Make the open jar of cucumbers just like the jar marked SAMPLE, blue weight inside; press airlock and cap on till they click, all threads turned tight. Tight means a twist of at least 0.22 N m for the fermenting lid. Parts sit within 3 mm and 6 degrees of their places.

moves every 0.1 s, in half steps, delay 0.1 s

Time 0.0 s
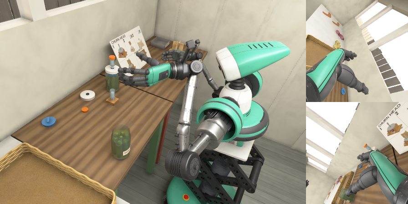C539 R544646545453493412412496548096t515488623i521606624m504606625r487607622l472604602e644713552 L491590414409497542542488590096t515512623i521394624m504394625r487393622l472396602e542651359

hold
R502492500e509488507 L502492498
R504476498e524464516 L506478497e506480497
R504458498502500502500e532438521 L508458495500500502500e509460493
R504444498e532424519 L508446495e517442488
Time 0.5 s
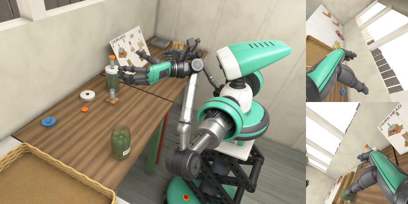C539 R544643545453493412412496548096t515488623i521606624m504606625r487607622l472604602e646710554 L491587413410497542543488590096t515512623i521394624m504394625r487393622l472396602e542649358

R502440498e528422517 L504442498e525428484
R500448500e523430512 L500448502e523432486
R498460502e518440504 L496458504e519442488
R496466502498500498500e518442502 L494462505e517446488
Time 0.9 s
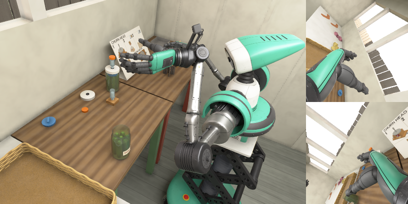C539 R545632545453493412412495548096t515488623i521606624m504606625r487607622l472604602e651694557 L492576413410496542543489590096t515512623i521394624m504394625r487393622l472396602e547635355

R498468502e518442500 L496464502e515450490
R498478502e520448498 L496476502500500498500e502468498
Re514470499 L496492502
R496502500
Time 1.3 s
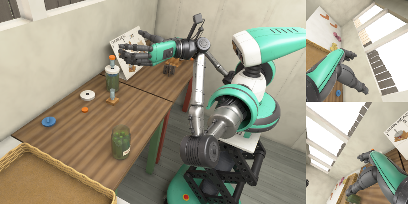C539 R545626545453493412412496547096t515488623i521606624m504606625r487607622l472604602e655683557 L491569413409496542542488590096t515512623i521394624m504394625r487393622l472396602e549626354

L496506502
hold
hold
B500500501
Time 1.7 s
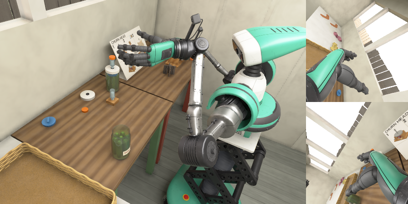C539 R544627545453493412412496548096t515488623i521606624m504606625r487607622l472604602e655682557 L490571414409497542542488590096t515512623i521394624m504394625r487393622l472396602e548626354

R502498500 B502501507
L500498500 B506503516
B511506527
B515508538
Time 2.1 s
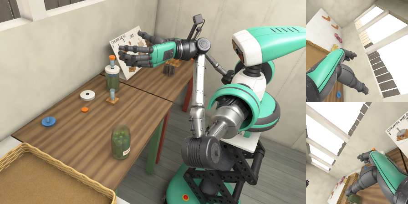C539 R542626544455493411411496546096t515488623i521606624m504606625r487607622l472604602e652682558 L491570411409496540541488591096t515512623i521394624m504394625r487393622l472396602e550626353

B518510548
B521512557
B524514565
B527516572
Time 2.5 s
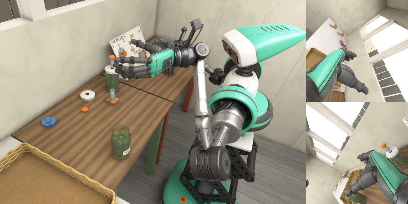C539 R519626529468493405405496532096t515488623i521606624m504606625r487607622l472604602e630682560 L489570390404497526526488596096t515512623i521394624m504394625r487393622l472396602e555626343

B529517578
B530518582
B531519585
B532520586
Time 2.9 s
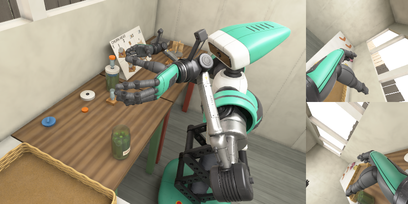C539 R491627502490493401401496510096t515488623i521606624m504606625r487607622l472604602e594682557 L492570360400497504505488599096t515512623i521394624m504394625r487393622l472396602e567626329

B532519586
B531518584
B530518581
B529517577
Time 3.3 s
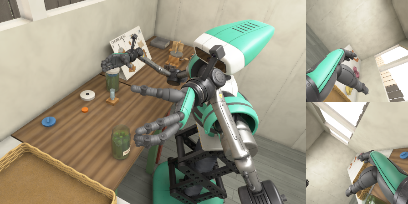C539 R468627467514493401401496486096t515488623i521606624m504606625r487607622l472604602e555682545 L503570329402497480481488597096t515512623i521394624m504394625r487393622l472396602e583626317

B526516571
B524514564
B521512555
B518509547
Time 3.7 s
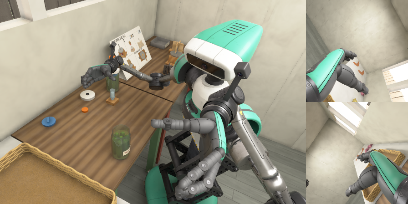C539 R457627438531493405405496469096t515488623i521606624m504606625r487607622l472604602e525682527 L515570308407497464464488593096t515512623i521394624m504394625r487393622l472396602e599626310

B513507537
B510505526
B505503514
hold
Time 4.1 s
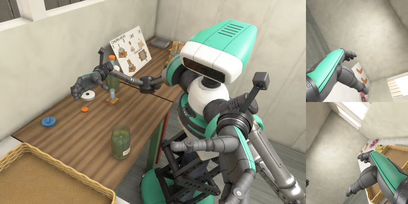C539 R453626418542493409409496458096t515488623i521606624m504606625r487607622l472604602e511682515 L526570297412497453454488588096t515512623i521394624m504394625r487393622l472396602e608626307

hold
hold
hold
hold
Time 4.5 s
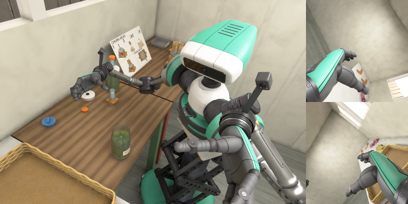C539 R453626418542493410409496458096t515488623i521606624m504606625r487607622l472604602e509682514 L527570297412497453453488588096t515512623i521394624m504394625r487393622l472396602e609626307

hold
hold
hold
E494502
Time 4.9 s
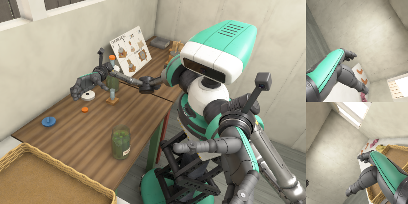C539 R453626418542493410409496458096t515488623i521606624m504606625r487607622l472604602e510682514 L526570296412497453453488588096t515512623i521394624m504394625r487393622l472396602e609626307

E473508
E442518
E406529
E377538
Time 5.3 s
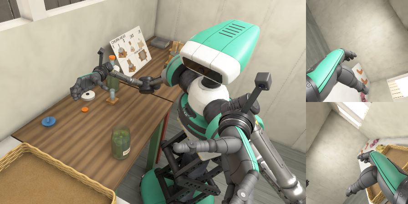C539 R453626418542493410409496458096t515488623i521606624m504606625r487607622l472604602e510682514 L526570296412497453453488588096t515512623i521394624m504394625r487393622l472396602e609626307

E360543
E357544
E369540
E395532
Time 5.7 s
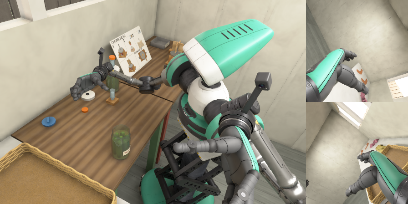C539 R453626418542493410409496458096t515488623i521606624m504606625r487607622l472604602e510682514 L526570296412497453453488588096t515512623i521394624m504394625r487393622l472396602e609626307

E432521
hold
hold
hold
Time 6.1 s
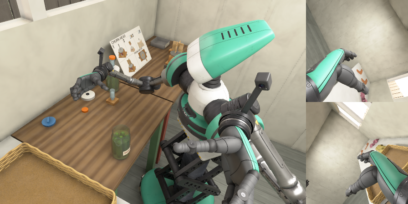C539 R453626418542493410409496458096t515488623i521606624m504606625r487607622l472604602e510682514 L526570296412497453453488588096t515512623i521394624m504394625r487393622l472396602e609626307

hold
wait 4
Ri501500500m501500500r500484501l500495502
Ri502500500r500456492l502471507
Rm502500500r502437465l506442492
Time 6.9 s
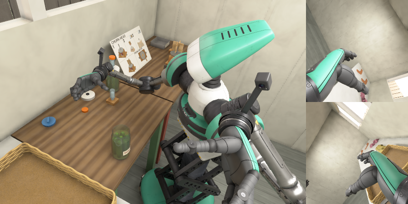C539 R453626418542493410409496458096t515488623i522605624m504606625r487598623l472601604e510682514 L526570296412497453453488588096t515512623i521394624m504394625r487393622l472396602e609626307

Ri502500500r503451448l507441464
Rr502477456l505465455
Rr501496479l501492467
Rl500500488
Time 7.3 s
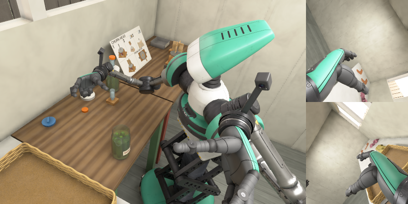C539 R453626418542493410409496458096t515488623i524605624m506606625r490539571l479538569e510682514 L526570296412497453453488588096t515512623i521394624m504394625r487393622l472396602e609626307

Rr500500498l501500498
R498498500498500498500r500501496l501500496
R496492499493498491500l500501497
R489484498486496478500r500500498e494496499
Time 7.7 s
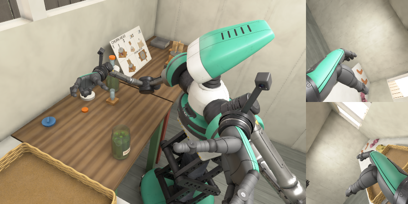C539 R452626418542492410409496458096t515488623i524605624m506606625r490540567l479539561e510682514 L526570296412497453453488588096t515512623i521394624m504394625r487393622l472396602e609626307

R480474499478494465500l500500499e490490502
R466468501468494450500e488490500
R452462506460492438500e485490494
R436464508453490422500r500501500e483488493
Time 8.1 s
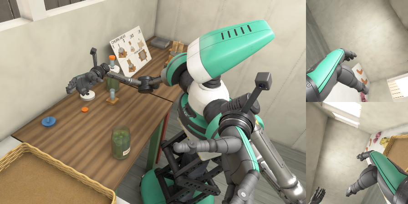C539 R447620418540464415413514453096t515488623i524605624m506606625r490540566l479539560e508681514 L526570296412497453453488588096t515512623i521394624m504394625r487393622l472396602e609626307

R417464515446488411500e481484493
R396478522439486398500e479484493
R377496532436486389500e476482492
R362520538431488381500e477478494
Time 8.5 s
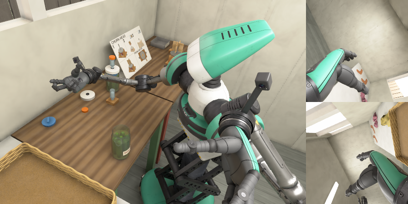C539 R428612422507419441438542434096t515488623i524605624m506606625r490540566l479539560e504678512 L526570296412497453453488588096t515512623i521394624m504394625r487393622l472396602e609626307

R353546543425490374500e475474494
R348578548421492371500e475474494
R354608551417498369500
R369634555412504368500
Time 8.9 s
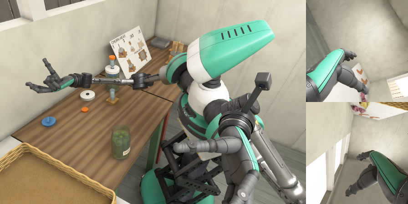C539 R395623432436425483483535408096t515488623i524605624m506606625r490540566l479539560e499673510 L526570296412497453453488588096t515512623i521394624m504394625r487393622l472396602e609626307

R389654556411512370500
R416664558412520376500
R444664557415528382500e479468495
R470656555416536390500e481466497
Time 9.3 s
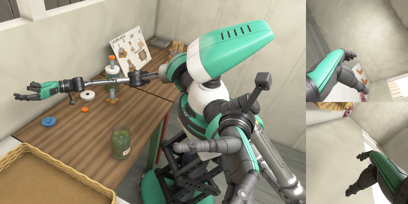C539 R374652443401493513488492401096t515488623i524605624m506606625r490540566l479539560e494668508 L526570296412497453453488588096t515512623i521394624m504394625r487393622l472396602e609625307

R490642552421544399500e481468497
R507626547429546408500e483472497
R520604539437548419500e485476496
R528580534444546430500e487476496
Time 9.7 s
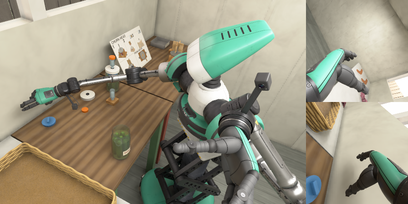C539 R371685454430569520445466424096t515488623i524605624m506606625r490540566l479539560e490662507 L526570296412497453453488588096t515512623i521394624m504394625r487393622l472396602e609626307

R529564528454544438500e489480494
R526548524462538449500e491482497
R523536517469532460500e494486499
R518522513480524473500e496488501
